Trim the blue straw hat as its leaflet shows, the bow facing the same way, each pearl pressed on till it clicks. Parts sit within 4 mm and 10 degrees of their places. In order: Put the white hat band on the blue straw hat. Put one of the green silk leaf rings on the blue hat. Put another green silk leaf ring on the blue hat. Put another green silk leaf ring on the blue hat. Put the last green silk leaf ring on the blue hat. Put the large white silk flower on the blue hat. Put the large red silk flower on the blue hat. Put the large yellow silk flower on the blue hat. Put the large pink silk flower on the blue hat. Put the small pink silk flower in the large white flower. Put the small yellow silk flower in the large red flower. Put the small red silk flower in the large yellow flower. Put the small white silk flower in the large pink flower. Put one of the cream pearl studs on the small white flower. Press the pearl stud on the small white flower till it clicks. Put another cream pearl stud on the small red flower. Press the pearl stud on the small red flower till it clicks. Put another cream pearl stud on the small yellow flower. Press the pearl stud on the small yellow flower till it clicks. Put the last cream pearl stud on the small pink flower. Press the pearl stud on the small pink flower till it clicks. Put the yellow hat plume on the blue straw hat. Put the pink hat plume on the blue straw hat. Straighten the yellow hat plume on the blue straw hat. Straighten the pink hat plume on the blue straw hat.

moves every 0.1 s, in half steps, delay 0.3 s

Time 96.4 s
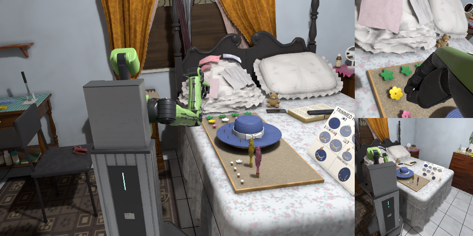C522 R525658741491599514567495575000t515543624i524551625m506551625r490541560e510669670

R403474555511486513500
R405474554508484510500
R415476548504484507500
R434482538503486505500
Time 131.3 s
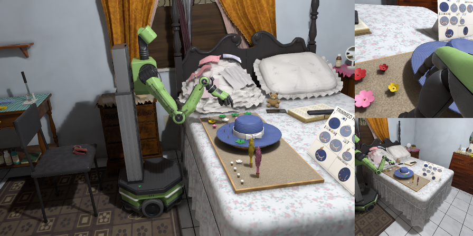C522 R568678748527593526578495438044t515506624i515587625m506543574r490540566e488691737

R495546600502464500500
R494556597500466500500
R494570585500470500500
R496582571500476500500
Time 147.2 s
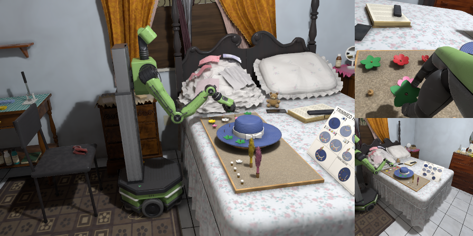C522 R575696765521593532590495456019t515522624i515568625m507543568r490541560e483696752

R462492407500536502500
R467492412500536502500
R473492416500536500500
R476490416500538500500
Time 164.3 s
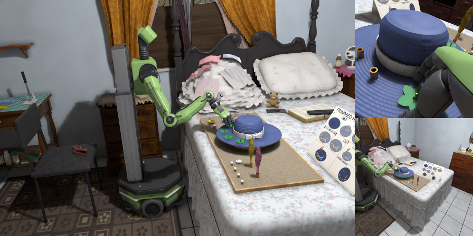C522 R568697707536593511538496408045t515505624i515586625m507543573r490540565e475688712

R501476506
R501456515t500503500
R501454539497488503500t500505500
R501468564496474507500
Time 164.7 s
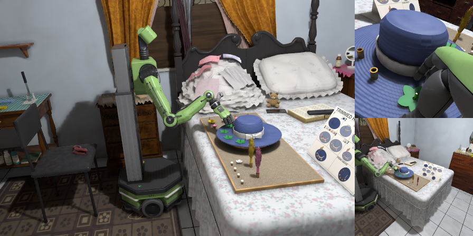C522 R568696707536593510538496408049t515501624i515587625m507543574r490540566e475688712

R502486572494466509500
R502498570492464508500
R501504564491464510500
R502506560491464510500
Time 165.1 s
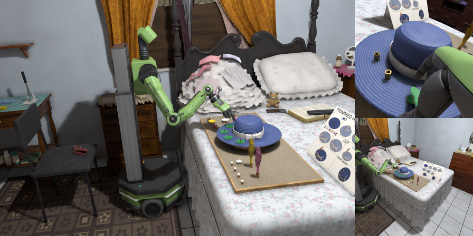C522 R568688716532594513549495413045t515506624i515587625m507543574r490540566e480687716

R503508558492466508500
R503510556490466508500
R502510554490464508500
R500510553488464507500
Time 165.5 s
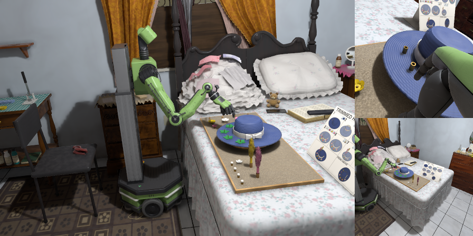C522 R568688728522597514569494428044t515506624i515587625m507543574r490540566e483690725

R500510553488464506500
R502512554488464506500
R502514554489466504500
R500516553489466504500
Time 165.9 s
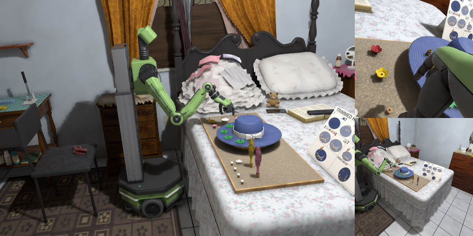C522 R568690739513599510585494448044t515506624i515587625m507543574r490540566e485692733

R500518553489466504500
R499522557489464502500
R500530562492464500500
R498540561492466500500
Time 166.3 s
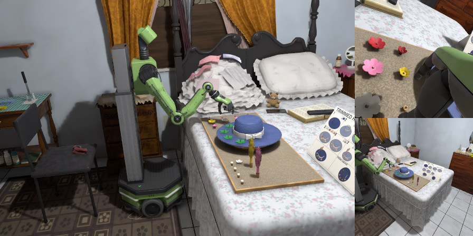C522 R568692749508600505596493472044t515506624i515587625m507543574r490540566e485694741

R499554547494474501500
R499566529498484501500
R499560514500494500500
R499546506
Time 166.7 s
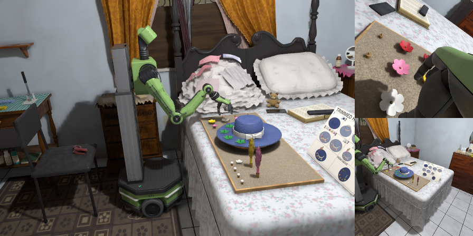C522 R568699760507600501600493496044t515506624i515587625m507543574r490540566e483696750

R500524502
hold
R502502500
hold
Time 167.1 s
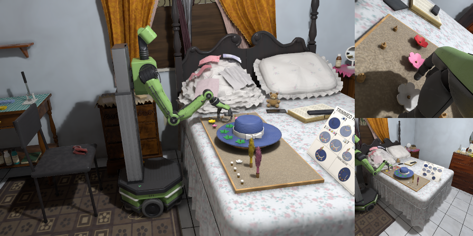C522 R568709763507600500600493501044t515506624i515587625m507543574r490540566e478699753

R500502500t500505500i500495500
Rt500513500i500487500
R499502498
Rt500511500i500488500
Rt500498500i500497500
Rt500501500i500496500m500500499r500500499
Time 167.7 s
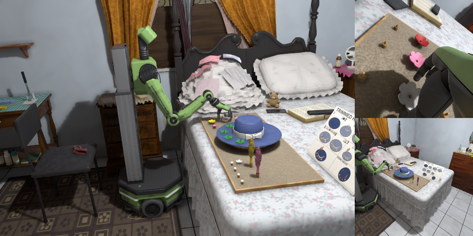C522 R568710763507600500600493501037t515511624i515582625m507543574r490540566e477699753

Rm500500497r500500497
Rt500505500i501496500
Rt500506499i501495499m500500497r500500497
Rm500500497r500501498
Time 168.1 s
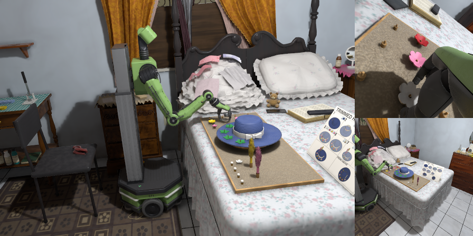C522 R568710763507600500600493501030t515514624i515576626m507543574r490540566e477699753

Ri500495499r500501498
R500498500t500504500
R500478500
R500450500i500496500
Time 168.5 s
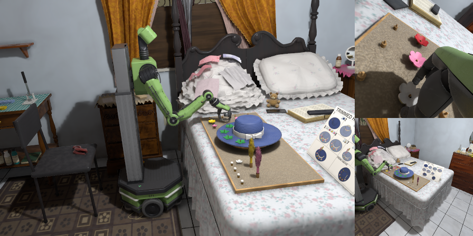C522 R568710763507600500600493501028t515516624i515575625m507543570r490541562e477699753

R500420498500502500500t500503500
R501402494500504500500m500500501r500500501
R506392485500508500500
R508394473500512500500
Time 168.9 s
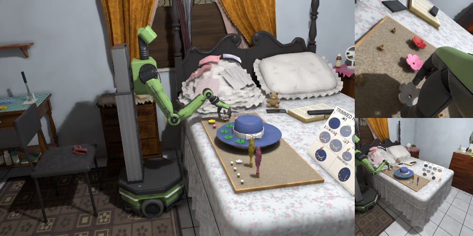C522 R568705763507600500600493501027t515516624i515574625m507543569r490541561e479698753

R512402456500518502500i500498500
R519412439500524502500
R523430421500532500500
R525450409500536500500t500504500i501496500
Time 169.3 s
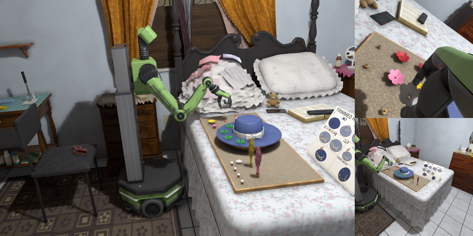C522 R569684760507600500600493495027t515516624i515574626m507543569r490541562e492691752

R528472400500538500500
R529486394500538500500
R528496389498536500500
R524500389498536500500
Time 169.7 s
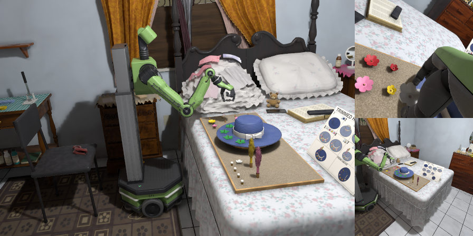C522 R573668745507600499597493475027t515517624i515574626m507543569r490541562e502681741

R519500385500536500500
R513500384500536500500
R509500385498536500500
R502502385498534500500
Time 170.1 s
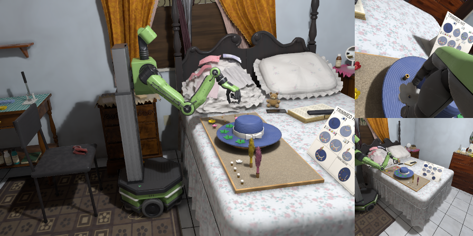C522 R578666723506600497587493451026t515517625i515573626m507543569r490541562e504674728

R498502385498534500500
R494500384498534500500
R488500384499532498500
R483504387498530500500
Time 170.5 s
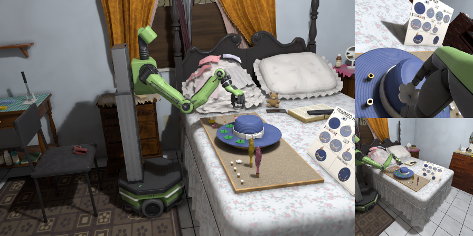C522 R580666700504600496572494431026t515517625i515573626m507543569r490541562e503667717

R481512389500528500500
R480522391500528500500
R481542399498524500500
R484562410498520500500
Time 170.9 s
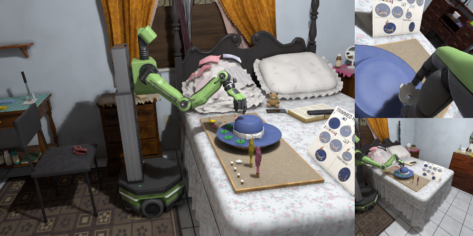C522 R578666677504600495554494416026t515517625i515573626m507543569r490541562e501660707

R487582433498514500500
R492590455498510500500
R495582478
R496562491
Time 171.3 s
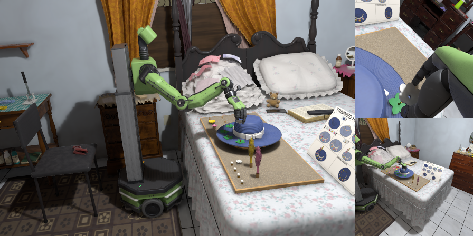C522 R574673656502600494539494408026t515518625i515573626m507543569r490541562e498657701

R499534498
R500514500
hold
hold
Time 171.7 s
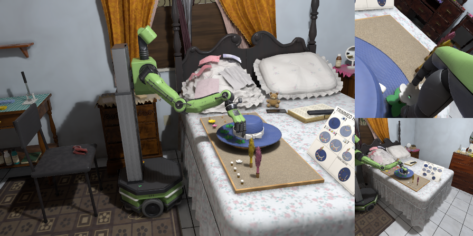C522 R573689649502600494535493406026t515518625i515573626m507543569r490541562e495660700

R502506500t501504500i500497499m500500501
R504510501
R504510501500498500500
hold
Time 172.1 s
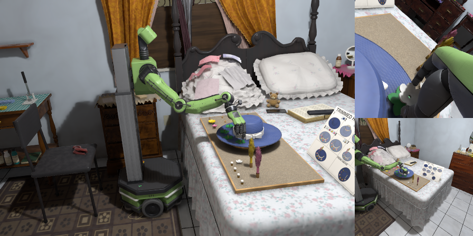C522 R573690649502600493535493406025t515518625i515573626m507543569r490541562e495661700

R502502500500500500500
hold
hold
R500508500
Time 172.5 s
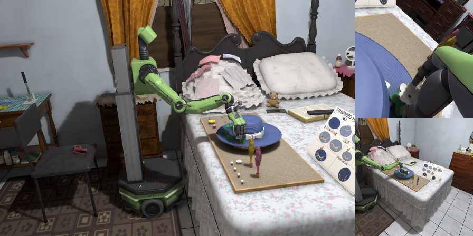C522 R574691649503600494535493407025t516518625i515573625m507543570r490541562e495661701

R500516500
R500520500
R500520500
hold
hold
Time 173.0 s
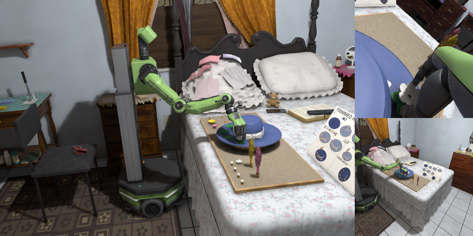C522 R574693649503600494535493407025t516518625i515573625m507543570r490541562e495662701

R502502500
hold
Rt500502500i500498500
Rt500501500i500499500
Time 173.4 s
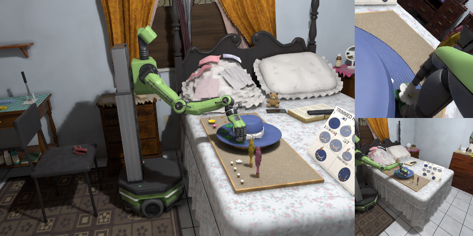C522 R574695649503600494535493407025t516518625i515573625m507543570r490541562e494662701

Rt500499500i500501500
Rt500498500i500502500
Rt500496500i500504500
Rt500495500i500504500
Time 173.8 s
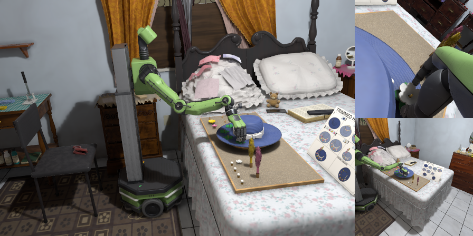C522 R574695649503600494535493407025t516518625i515573626m507543570r490541562e495662701

Rt500489500i500512500m500500502r500499502
Rm500500503r500499503
Rt500494500r500499503
Rm500500502r500500502
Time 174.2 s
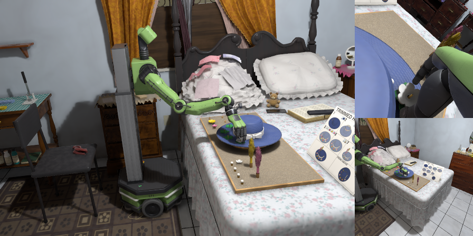C522 R574695649503600494535493407032t515514625i515577626m507543570r490541562e495662701

R500496500r500500502
R500474500
R501446502
R503420513
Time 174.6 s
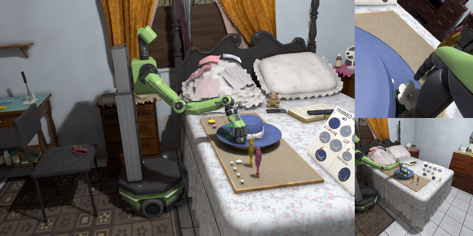C522 R574695649503600494535493407044t515506625i515587626m507543573r490540565e495662701

R504404528500498498500
R505408550501494496500
R508422572503492497500
R511448593503488495500
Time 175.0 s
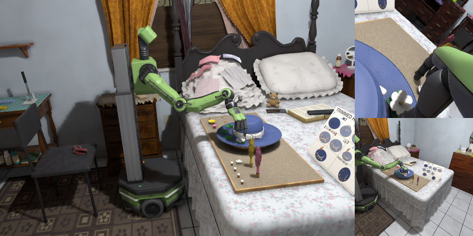C522 R574682651503600494535493407044t515506625i515587626m507543574r490540566e496659700

R512468606503486495500
R511490611505484495500
R513500612506484493500
R517510613506482491500
